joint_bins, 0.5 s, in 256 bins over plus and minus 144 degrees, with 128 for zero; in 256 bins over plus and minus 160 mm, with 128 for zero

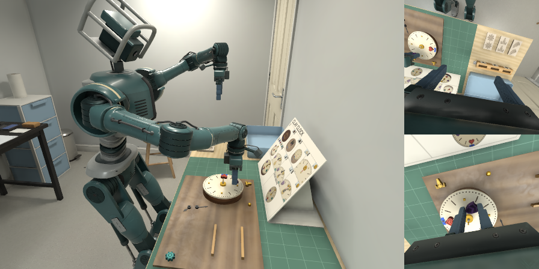R joints 83 25 -98 82 -95 78 57, 507 -100 888, 0 0 -100, 3 -100 0, 27. L joints 116 50 -92 104 -69 104 -124, 419 225 1158, 0 0 -100, 0 100 0, 110. Torso joints 421. Base. Camera 490 -903 1420, -13 91 -39, 99 14 -1

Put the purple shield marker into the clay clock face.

126 125 128 123 127 127 139 40 128 128 128 128 128 128 128 255 128 128 128 128
